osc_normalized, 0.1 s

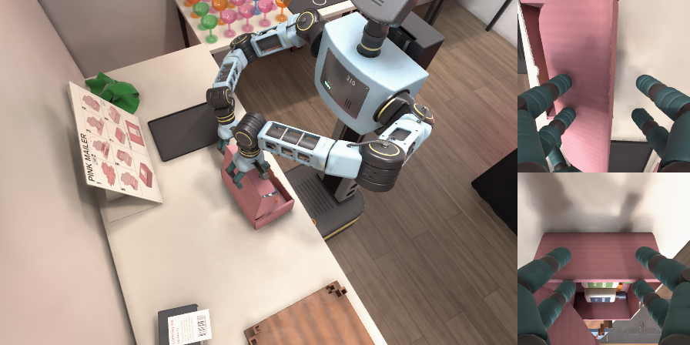R 451 -85 903, -2 47 -88, -100 -4 0, 58, tips 19 -37 131, 19 37 131, -19 37 131, -19 -37 131. L 500 78 1036, 5 0 -100, 100 3 5, 57, tips 19 37 131, 19 -37 131, -19 -36 131, -19 37 131. Base. Camera 723 493 1886, -26 -42 -87, -86 50 2

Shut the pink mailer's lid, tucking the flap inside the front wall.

[-0.001, 0.000, -0.008, -0.004, -0.003, -0.003, -0.04, 0.000, 0.000, 0.000, 0.000, 0.000, 0.000, 0.000, 0.000, 0.000, 0.000, 0.000, 0.000, -0.078, -0.007, -0.072, 0.001, 0.007, 0.009, -0.01, 0.000, 0.000, 0.000, 0.000, 0.000, 0.000, 0.000, -0.006, 0.001, 0.000, 0.000, 0.000, 0.000, 0.000, 0.000]
